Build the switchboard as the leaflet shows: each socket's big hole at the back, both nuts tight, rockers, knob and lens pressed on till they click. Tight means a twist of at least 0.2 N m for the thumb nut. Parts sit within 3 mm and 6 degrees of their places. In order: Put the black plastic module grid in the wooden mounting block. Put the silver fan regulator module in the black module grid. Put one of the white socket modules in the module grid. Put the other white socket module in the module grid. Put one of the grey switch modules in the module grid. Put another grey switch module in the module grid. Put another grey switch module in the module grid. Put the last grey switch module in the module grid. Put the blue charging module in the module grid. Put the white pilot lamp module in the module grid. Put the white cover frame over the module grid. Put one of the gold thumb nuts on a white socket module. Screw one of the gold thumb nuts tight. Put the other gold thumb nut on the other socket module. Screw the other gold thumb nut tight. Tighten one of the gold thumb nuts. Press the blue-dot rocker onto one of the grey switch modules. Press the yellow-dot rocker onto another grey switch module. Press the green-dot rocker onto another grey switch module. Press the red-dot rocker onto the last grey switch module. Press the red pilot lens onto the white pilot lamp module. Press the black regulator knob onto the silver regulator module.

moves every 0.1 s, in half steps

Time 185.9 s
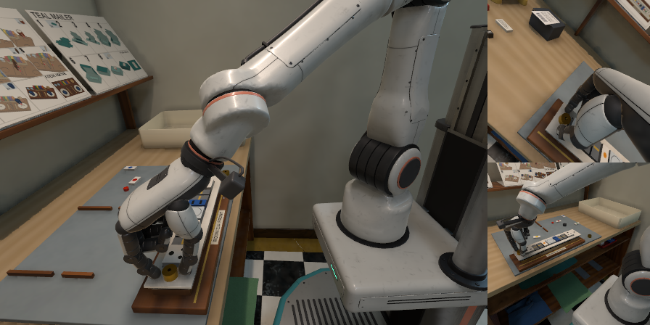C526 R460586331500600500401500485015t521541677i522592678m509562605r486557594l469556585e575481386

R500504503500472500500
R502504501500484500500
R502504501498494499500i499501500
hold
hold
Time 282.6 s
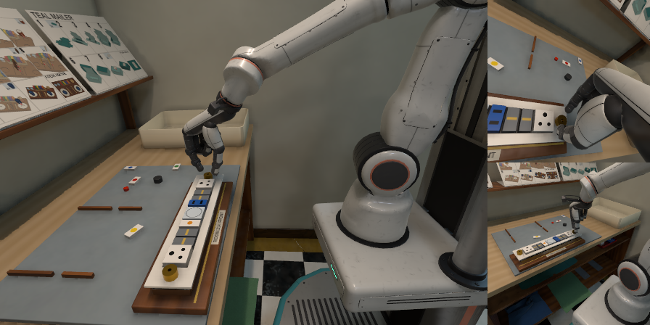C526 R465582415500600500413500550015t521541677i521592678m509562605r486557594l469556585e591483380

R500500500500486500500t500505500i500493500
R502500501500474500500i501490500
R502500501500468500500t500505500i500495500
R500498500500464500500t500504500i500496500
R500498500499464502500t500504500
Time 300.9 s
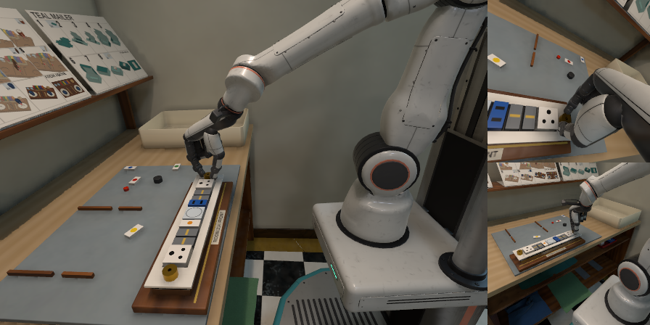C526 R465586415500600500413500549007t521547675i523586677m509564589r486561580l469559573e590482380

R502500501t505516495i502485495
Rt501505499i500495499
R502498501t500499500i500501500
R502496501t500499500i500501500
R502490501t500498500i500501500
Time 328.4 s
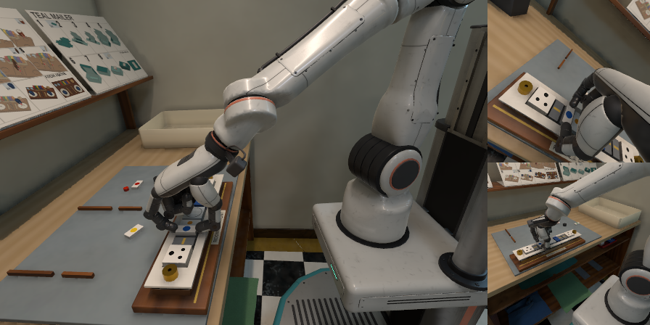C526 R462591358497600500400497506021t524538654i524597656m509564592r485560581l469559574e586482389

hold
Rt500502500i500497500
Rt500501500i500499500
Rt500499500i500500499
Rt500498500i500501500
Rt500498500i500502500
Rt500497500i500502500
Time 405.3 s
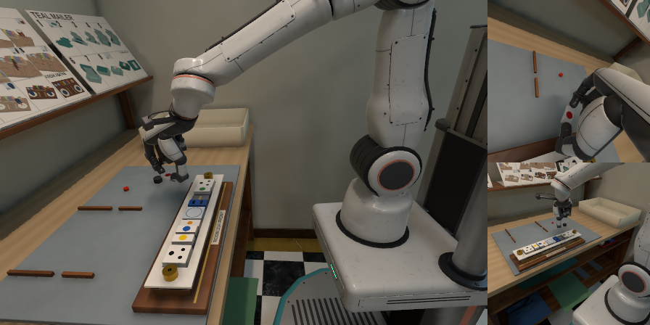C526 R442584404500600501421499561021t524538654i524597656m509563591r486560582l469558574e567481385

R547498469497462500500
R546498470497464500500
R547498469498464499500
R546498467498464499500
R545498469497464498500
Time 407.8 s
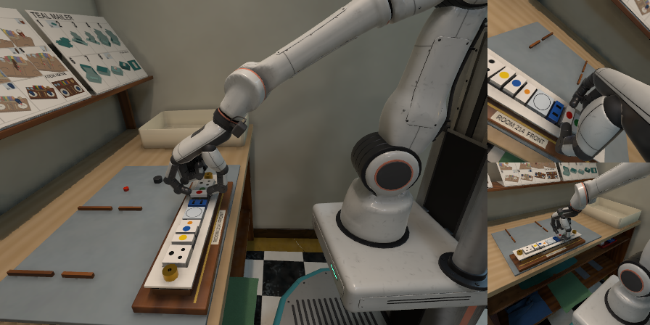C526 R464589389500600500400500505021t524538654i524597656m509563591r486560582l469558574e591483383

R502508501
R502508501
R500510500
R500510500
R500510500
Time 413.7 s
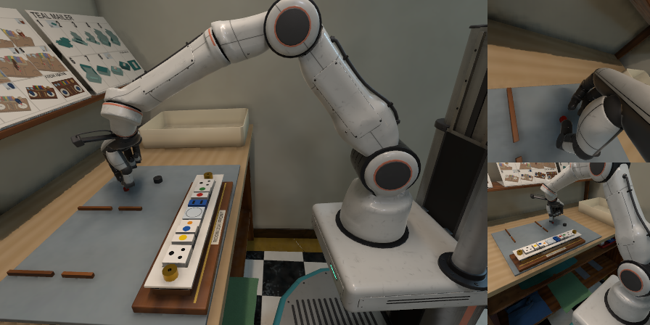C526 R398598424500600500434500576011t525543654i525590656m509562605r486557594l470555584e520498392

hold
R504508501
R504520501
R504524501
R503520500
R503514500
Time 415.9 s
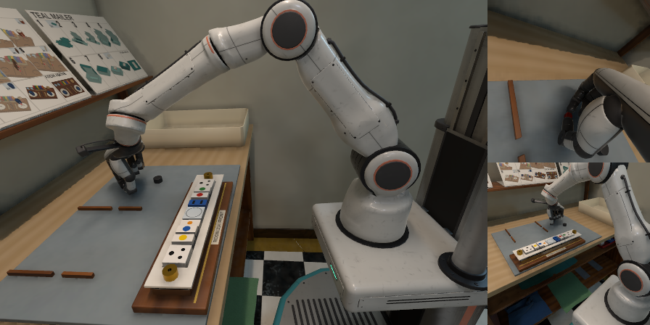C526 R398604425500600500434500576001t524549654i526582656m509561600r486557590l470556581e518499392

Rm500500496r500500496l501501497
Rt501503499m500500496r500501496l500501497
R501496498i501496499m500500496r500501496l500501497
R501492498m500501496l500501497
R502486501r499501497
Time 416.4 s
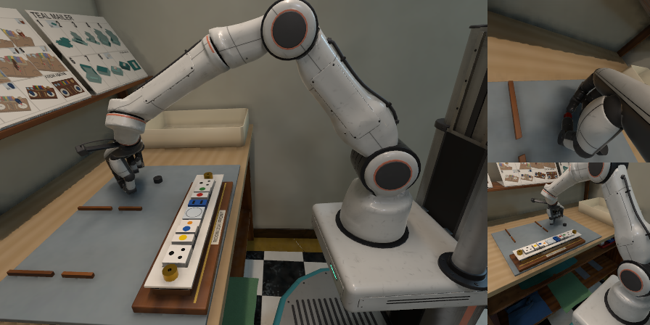C526 R398604424500600500434500576001t525549654i526582657m509562593r486558583l470558575e518499392

R502482501
R502476501m500501499r500502499
R501470498
R503460500
R503452500
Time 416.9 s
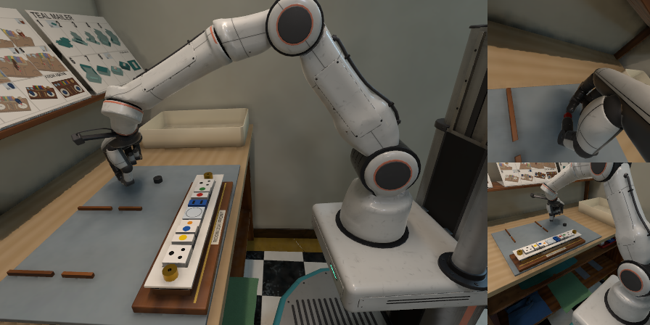C526 R398596425500600500434500576002t525549654i526581657m509563592r486560582l470558575e521497392

R507440495501498498500
R517430485501494498500
R537440466500486500500
R563468443500478500500
R577490428500474500500
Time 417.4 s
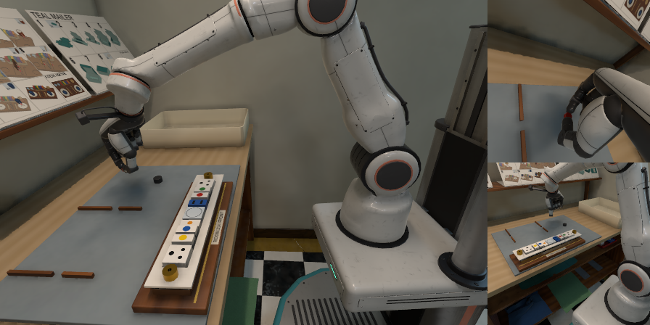C526 R406583417500600501427499569002t525549654i526581657m509563592r486560582l470558575e533490389

R582498422498472499500
R582498422498470499500
R582498422497472498500
R582500425497472498500
R583500423497470498500
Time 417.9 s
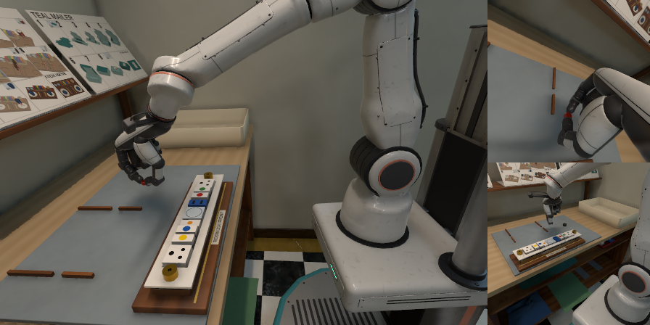C526 R430583394499600501410499544002t525549654i526581657m509563592r486560582l470558575e557482385

R580500423497470498500
R580500423497472498500
R580500423498472496500
R582500422498472496500
R577500428497472498500
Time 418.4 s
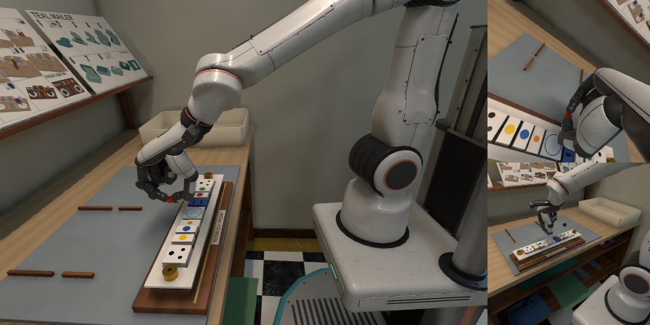C526 R452583373499600502402499519002t525549654i526581657m509563592r486560582l470558575e579481386

R570502433497474498500
R554510448497480498500
R531524471
R511524489495496496500
hold
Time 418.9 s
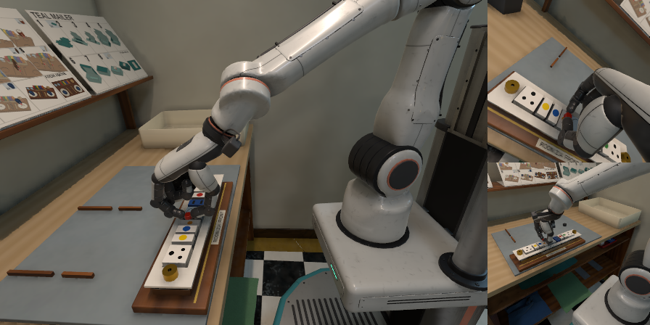C526 R462586364499600500400499507002t525549654i526581657m509563592r486560582l470558575e588482389

R500504500
hold
hold
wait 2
R499498502
hold
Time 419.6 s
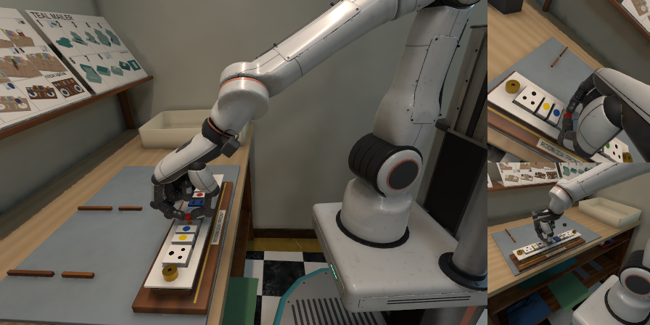C526 R462587364500600500400500507002t525549654i526581657m509563592r486560582l470558575e588482388

hold
hold
R502504504501500498500
R502508507
R501510506501500498500
R502508501
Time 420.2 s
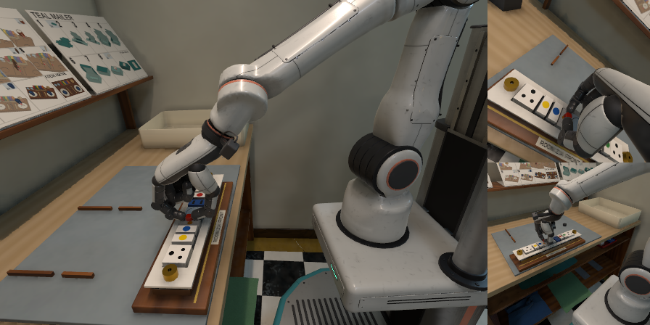C526 R462588365501600500400501507002t525549654i526581657m509563592r486560582l470558575e587482388

R500508500
R500508500
R502508501
R502508501
R502510501
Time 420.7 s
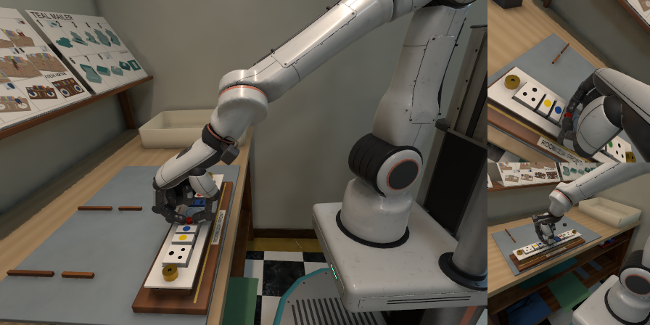C526 R462590365501600500400501507002t525549654i526581656m509563592r486560582l470558575e586482388

R502512501
hold
hold
R502504501
R502500501
R502500501
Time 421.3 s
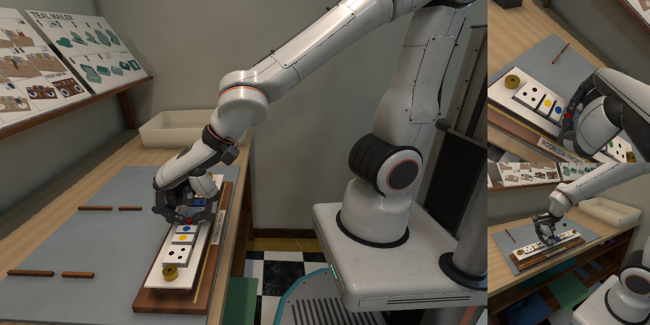C526 R462590365501600500400501507002t525549654i526581656m509563592r486560582l470558575e586482388

hold
hold
R502498501
R502494501
hold
R499494502
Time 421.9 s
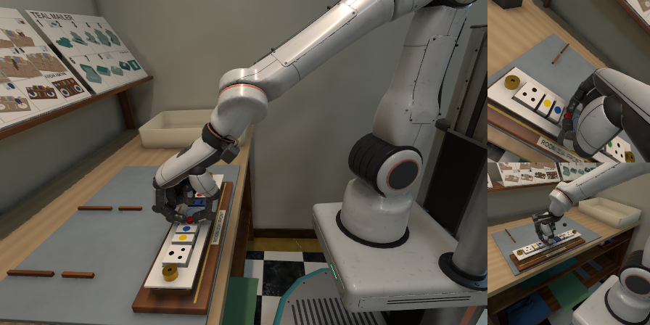C526 R462590365501600500400501507002t525549654i526581656m509563592r486560582l470558575e586482388

hold
hold
hold
R502502501
R502504501
R500506500
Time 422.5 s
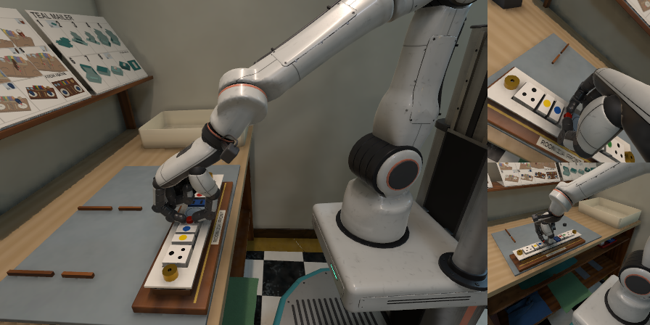C526 R462590365501600500400501507002t525549654i526581656m509563592r486560582l470558575e586482388

R500504500
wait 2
Rt500502499i500499499
Rt500499500i500499500
Ri500501500
Rt500498500i500502500
Rt500498500i500503500
Rt500497500i499503500
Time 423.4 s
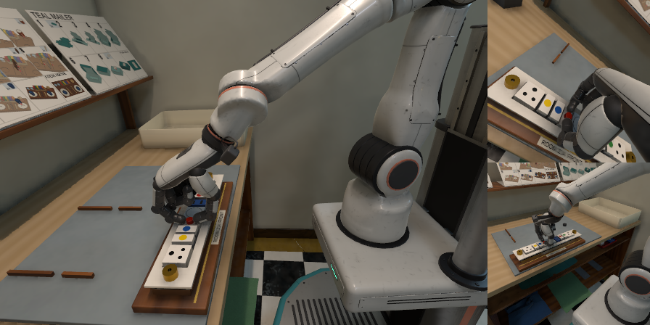C526 R462590365501600500400501507006t525546654i526584656m509563592r486560582l470558575e586482388

Rt500492500i499511500m500499505r500499503l500498503
Rt500491500i498515500m500499508l501497504
Ri498514500m500499510r500496505l501497504
Rt499498501i498509501m500500507r500497505l501498504
Ri499501501m500500505r500498504l500500502
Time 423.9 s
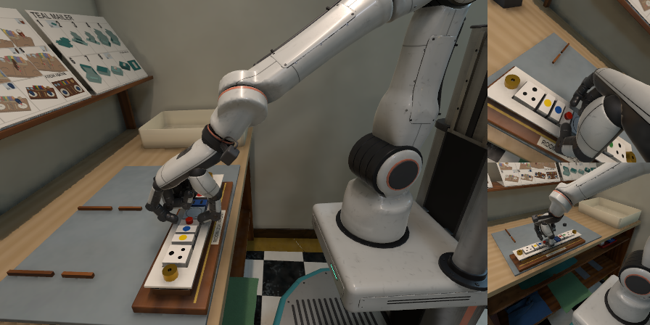C526 R462590365501600500400501507023t524537654i523601656m509562603r486556588l470554580e586482388

Ri501496500r500500503l500500502
R500488503i501495500r500500503l500500502
R499470504l501500502
R487466523500508500500r499501502l501501502
R468476554500518500500l500501502
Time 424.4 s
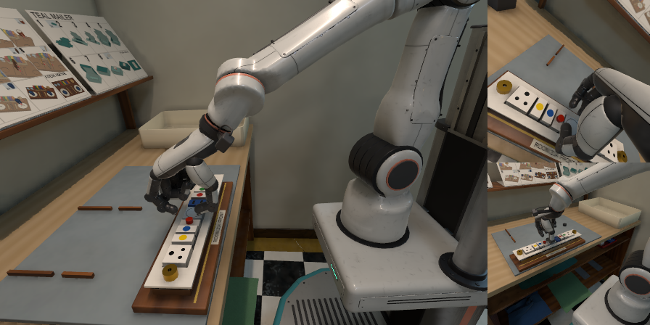C526 R460585368501600500401501511020t524538655i524596656m509562605r486556593l470555583e587482388

R453488580500524500500r500501501
R448496592502528501500r500501501
R447500593502530501500
R447500593502530501500
R446498595503530502500
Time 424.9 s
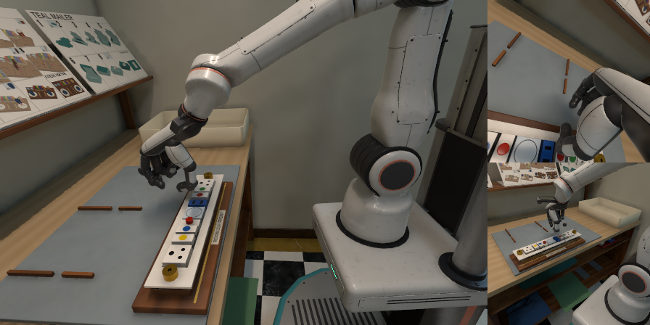C526 R445584393501600499407502537020t524538655i524596656m509562605r486557594l469555585e574481385

R446498595503530502500
R447500593504530501500
R446500595504530501500
R447500593503530502500
R447498593503530502500
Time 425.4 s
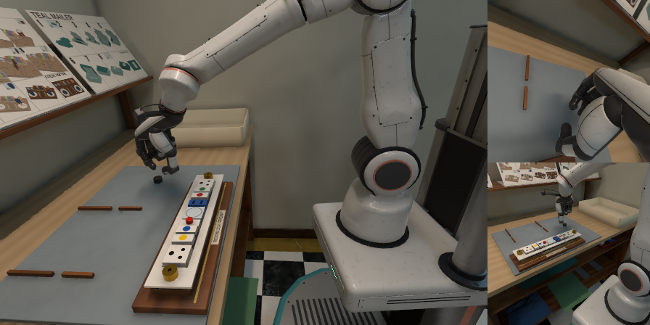C526 R430584418501600498421502561020t523538655i524596656m509562605r486557594l469555585e556482387

R448502592503530502500
R451510586503528502500
R461526569503522502500
R477546543504512501500
R490554520504506501500
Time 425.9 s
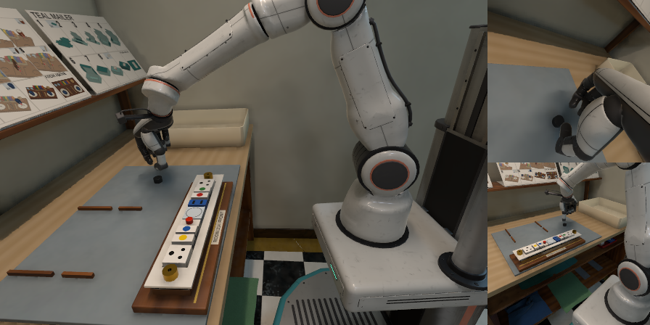C526 R420590435501600499433502575020t524538655i524596656m509562605r486557594l469555585e539487393

R498548506
R501532498
R502514497
hold
hold
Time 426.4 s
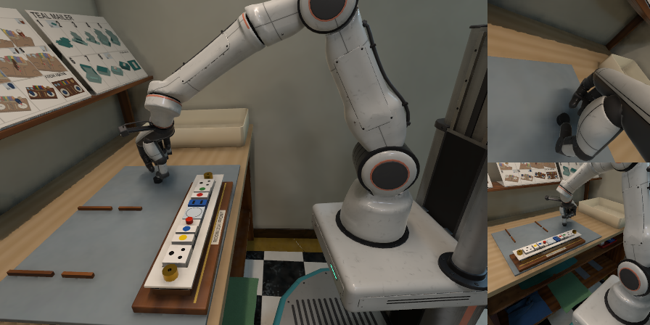C526 R420597436501600500434500575020t524538655i524596656m509562605r486557594l469555585e536489394

hold
hold
R503498500
hold
R503498500
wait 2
R504510501500500503500
R506522505499500504500
R505526504
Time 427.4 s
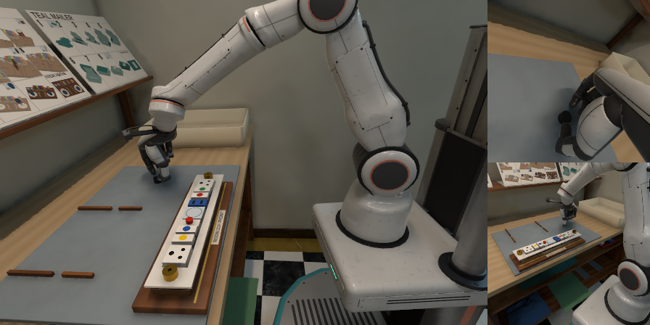C526 R420601436499600500434500575020t523538655i524596656m509562605r486557594l469555585e536489394

R502522501
R503518500
R503510500
hold
hold
Rt501502500i500497500
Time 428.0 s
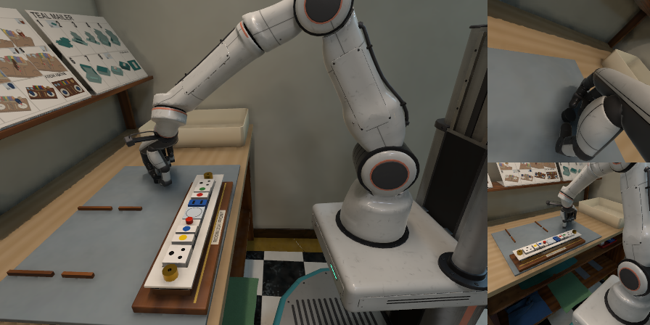C526 R420604436499600500434500575020t524538655i524596656m509562605r486557594l469555585e534489394

Rt501505500i500495500
Ri500495500
Ri500495500
Ri501495500
Rt500502500i501495500
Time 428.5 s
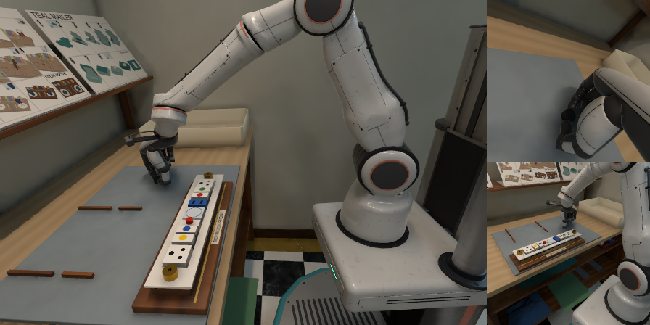C526 R420604436499600500434500575012t524542655i525589657m509562605r486557594l469555585e534489394

Rt500499499i500499499
R503500500t500501498i500498498m500500498r500500498l501500498
Rt500504497i500496497m500500495r500500496l501501496
Ri501496498r500500496
Rt501506499i501495499m500500495r500500496l501501496
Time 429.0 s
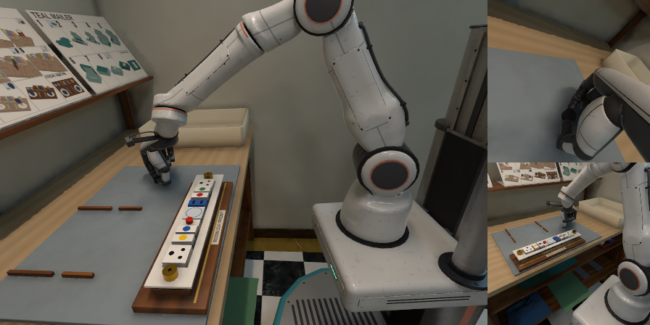C526 R420605436499600500434500575011t524543653i525588656m509562600r486557590l470556581e534489394

Rm500500496r500500496l501501497
Ri501494498m500500496r500501496l501501497
Rm500500496r500501496l500501497
Rm500500496r500501496l500501497
Rm500500496r500501496l500501497
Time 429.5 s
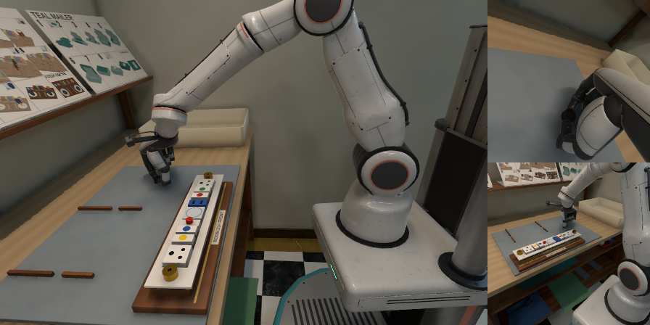C526 R420604436499600500434500575010t525543654i525587656m509562593r486558583l470558575e534489394

R502494501m500501496r499501496l500501497
R502488501
R502484501m500502498r499502498
R503480500
R503474500
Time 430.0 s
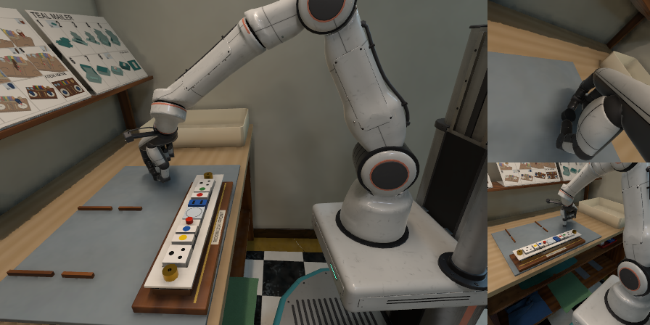C526 R420601436499600500434499575011t525543654i525587656m509564589r485560580l469559573e536489394

R501466498
R501456498
R502446497
R509434489500496500500
R520430475500490500500
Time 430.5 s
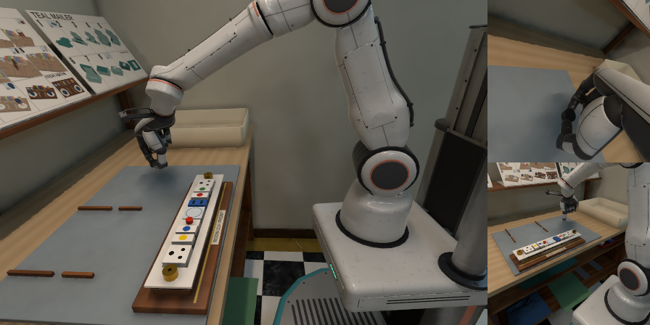C526 R421589435499600500433499575011t525543654i525587656m509564589r485560580l469559573e541486392

R538450446500480500500
R553478420500472497500
R562494409500468497500
R563498407498466499500
R564500408498466499500
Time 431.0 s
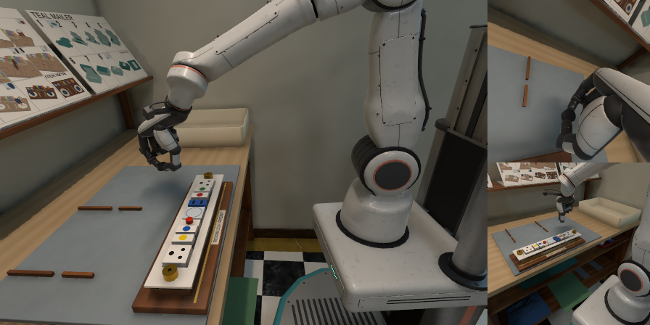C526 R436582412499600501415498553011t525543654i525587656m509564589r485560580l469559573e561481387

R564502405498466499500
R563502407497468498500
R563500407497466498500
R563500407497466498500
R561502406495466496500
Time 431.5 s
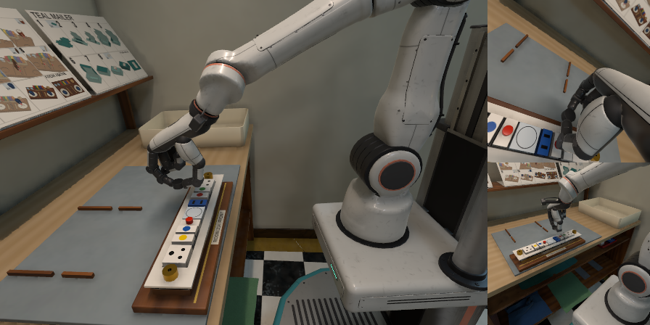C526 R453582387498600502403498524011t525543654i525587656m509564589r485560580l469559573e582481385

R558502413495470496500
R550506423497472498500
R534518450497482498500
R514526478495492496500
R505522494
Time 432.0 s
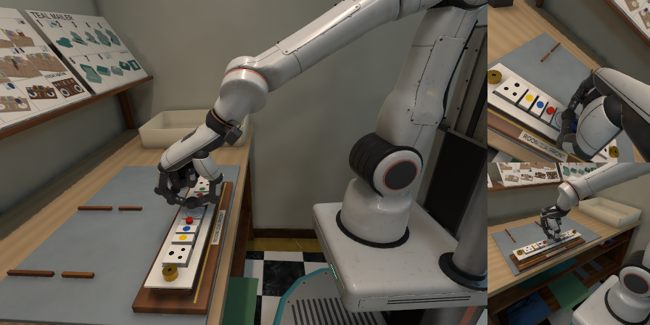C526 R462586374500600501400500507011t525543654i525587656m509564589r485560580l469559573e591483387

hold
hold
R500498500
R500500500
R500504503498500506500
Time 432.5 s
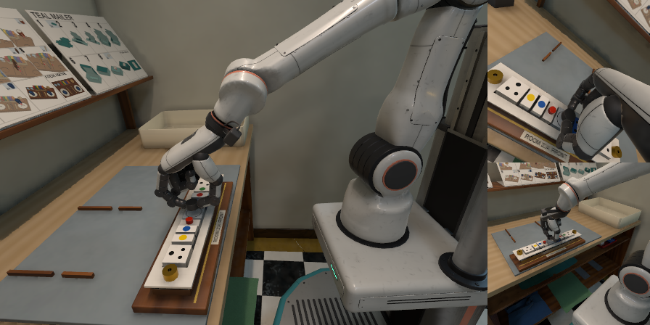C526 R462586373500600499400500507011t525543654i525587656m509564589r485560580l469559573e591482387

R501510506497500510500
R502512504
R500510503
R500508500
R500508500
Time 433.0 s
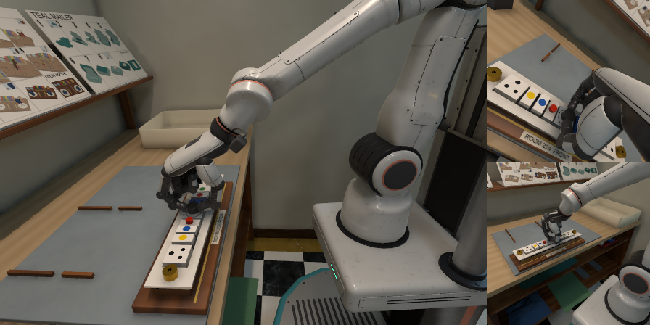C526 R462589374496600498400496507011t525543654i525587656m509564589r485560580l469559573e591483386

R502508501
R500508503
R500510500
R500510500
R502510501
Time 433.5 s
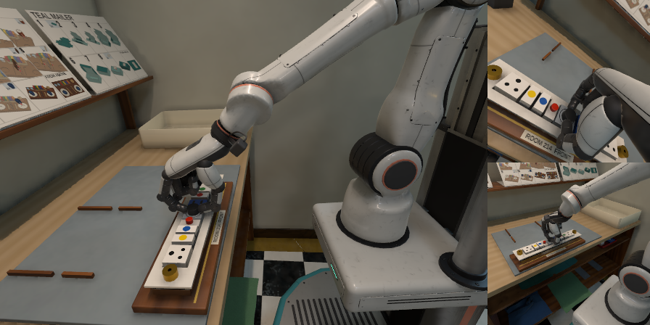C526 R462590374496600498400496507011t525543653i525587656m509564589r485560580l469559573e590482386

R502508501
R502504501
R500498500
hold
hold
R500496500
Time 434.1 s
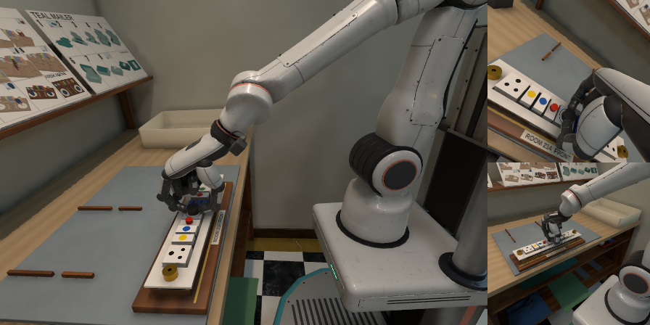C526 R462590374496600498400496507011t525543654i525587656m509564589r485560580l469559573e591483386

R502494501t502505499r500501499
R502492501
R500492500
hold
hold
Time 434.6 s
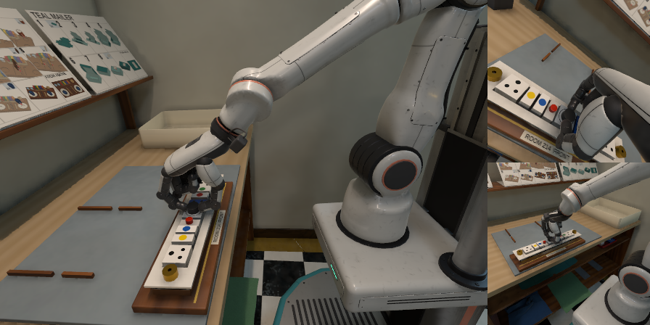C526 R462589374496600498400496507012t525543654i525587656m509564589r486561579l469559573e592483386

hold
hold
hold
R499500502
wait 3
R499502502
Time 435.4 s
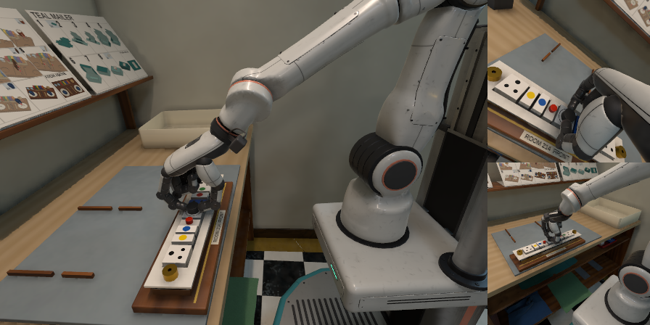C526 R462589374496600498400496507012t525543654i525587656m509564589r486561579l469559573e591483386

R499504502
R500506500
R500504500
hold
hold
Rt501503499i500497499
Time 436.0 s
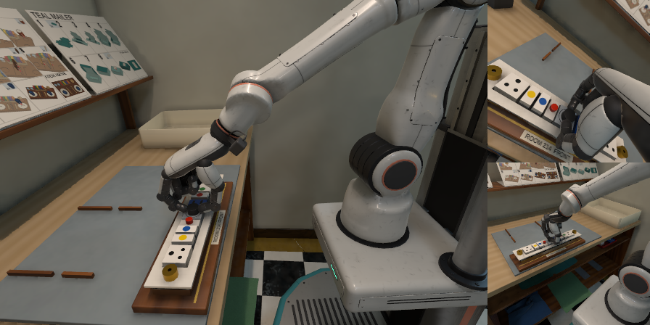C526 R462590374496600498400496507011t525543654i525587656m509564589r486561579l469559573e591482386

Rt500499500i500499500
Ri500501500
Rt500499500i500502500
R502500501t500498500i500502500
Rt500497500i500503500
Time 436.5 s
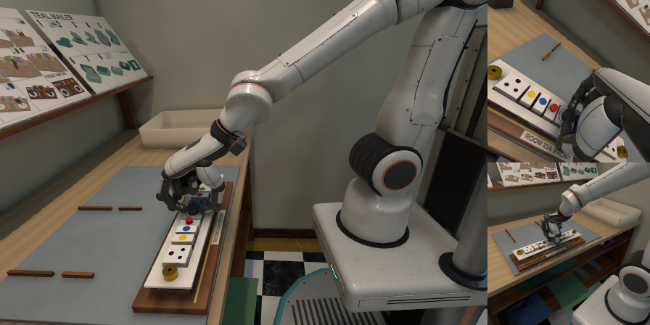C526 R462590374496600498400496507015t525540654i525589657m509564589r486561579l469559573e591483386

Rt499492501i499509500m500498506r500500504l500499502
Rt498491501i498511499m500497510r500498505l501497508
Rt498492502m500498511r500497510l500499506
Rt499496501i499503500m500500509l500499503
Rt500500499r500501505l500500502
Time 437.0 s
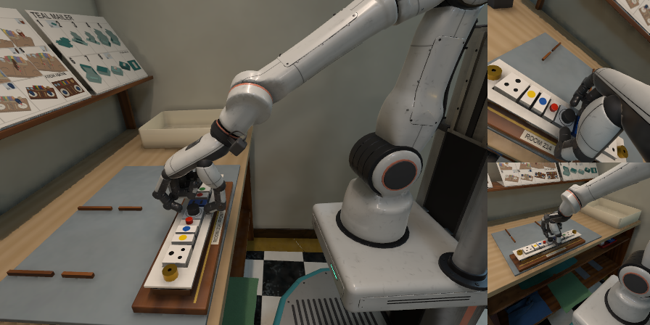C526 R462590374496600498400496507030t523530656i523601656m509562603r486557590l469557579e591483386

Rt500502499m500500503r500500503l501500502
R500490500r500500503l501500502
R500472500l501500502
R498448503m499500501r500499501l500500502
R495432509r500499501l500500502
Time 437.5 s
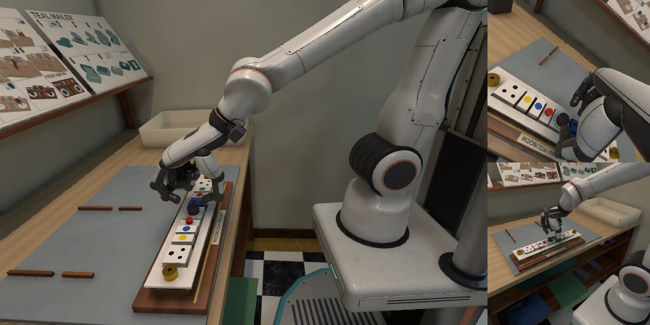C526 R462582374495600498400495507028t523532655i523601656m509561605r486557593l469557583e593483387

R487426520l500499502
R474434536l501499501
R465444551l501499501
R461452556
R465460551
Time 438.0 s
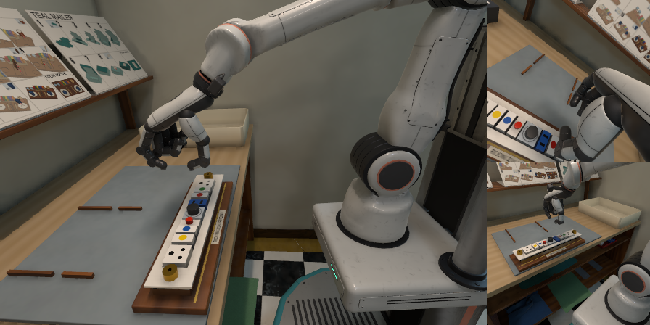C526 R454566386496600498400496507028t523532655i523601656m508561605r486557594l470555585e591483384

R472470539
R483482525
hold
R500498503
hold
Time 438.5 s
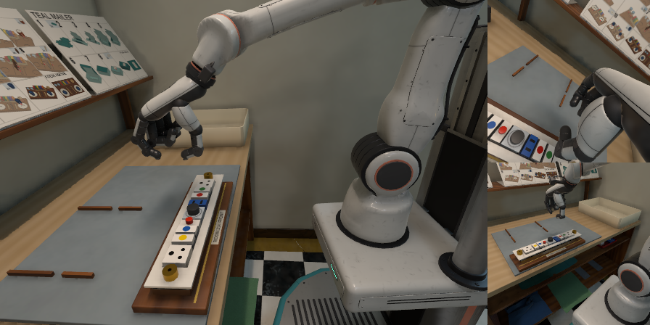C526 R450563390496600498400496507028t523532655i523601656m508561605r486557594l470555585e587482383

hold
hold
hold
hold
hold
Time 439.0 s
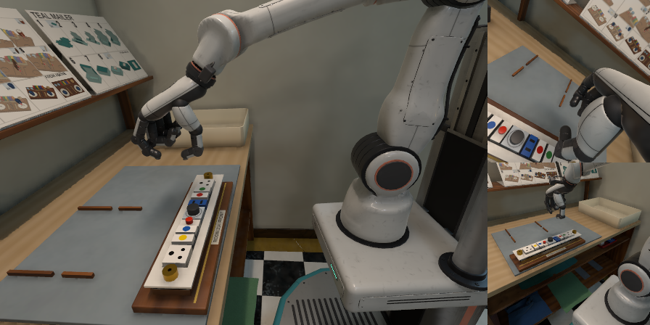C526 R450563390496600498400496507028t523532655i523601656m508561605r486557594l470555585e587482383

hold
hold
